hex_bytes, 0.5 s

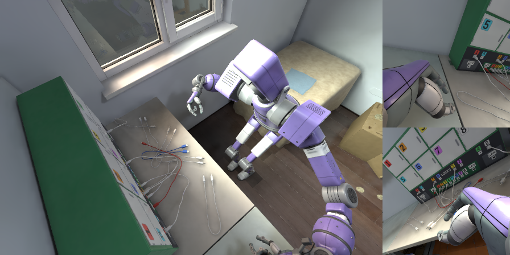R -22 879 667, 42 36 -84, -89 0 -45, 13, tips 15 27 124, 15 66 125, 6 44 74, -10 41 66. L 192 875 8, -48 64 60, 78 -1 63, 13, tips 15 -27 124, 15 -66 125, 6 -44 74, -10 -40 66. Base. Camera 1006, -6 84 54, 100 7 0

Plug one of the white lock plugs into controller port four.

800800800800800800DFD800800800800800800800800800800800800800800800800800800DD580080080080080080080080080080080080071E5DF45E
